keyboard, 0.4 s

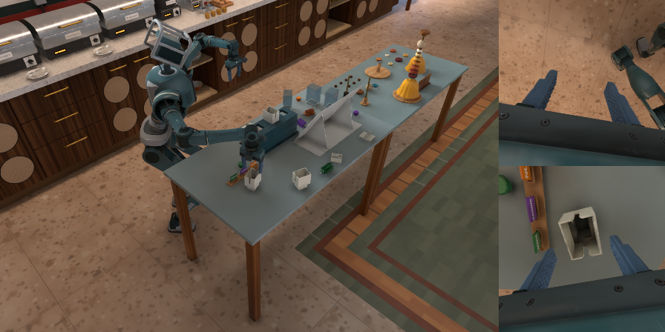R -15 1230 1396, 0 100 -1, 88 -1 -48, 78. L -124 1179 2227, 0 100 0, -68 0 -73, 69. Base. Camera 1362, -2 66 75, 100 2 0

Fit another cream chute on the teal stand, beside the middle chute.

R> d2 f31 w1 i1
